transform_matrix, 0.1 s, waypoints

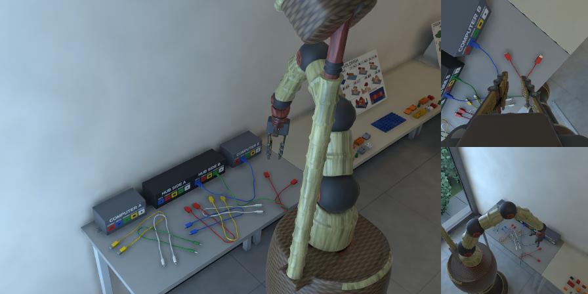R 571 -251 170, 1 0 -100, -72 -69 0, 31. Base. Camera -592 879 1423, 65 -46 -61, -57 -82 3
matrix: 0.690 -0.724 0.005 0.571 -0.724 -0.690 0.002 -0.251 0.002 -0.005 -1.000 0.170; gripper: 0.031
base: 0.000 0.000 0.000

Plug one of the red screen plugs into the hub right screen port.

matrix: 0.610 -0.793 0.001 0.538 -0.793 -0.610 -0.007 -0.296 0.006 0.003 -1.000 0.165
